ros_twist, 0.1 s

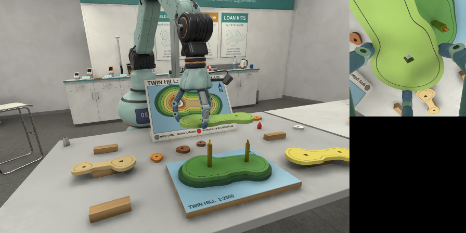R 552 89 968, 0 0 -100, 48 -88 0, 95, tips 0 -58 147, 48 27 147, -46 26 146. Base. Camera 1027 -108 1128, -93 25 -28, 28 96 -5

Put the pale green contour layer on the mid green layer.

twist: {linear: {x: 0.010, y: 0.009, z: -0.002}, angular: {x: 0.00, y: 0.00, z: 0.00}}
gripper: {position: 0.080}
thumb: {thumb_x: 0.000, thumb_y: 0.000, thumb_z: 0.000}
index: {index_x: 0.000, index_y: 0.000, index_z: 0.000}
middle: {middle_x: 0.000, middle_y: 0.000, middle_z: 0.000}
cmd_vel: {linear: {x: 0.000, y: 0.000}, angular: {z: 0.00}}
